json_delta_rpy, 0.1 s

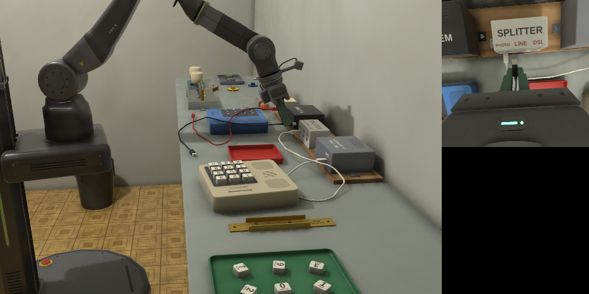R 670 -274 875, 34 -11 -93, -22 -98 4, 11. Base. Camera 75 -1427 1242, 30 89 -33, 95 -32 0

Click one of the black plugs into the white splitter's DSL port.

{"arm": {"position": {"x": -0.4, "y": -2.1, "z": -0.2}, "grip": 0.00}}
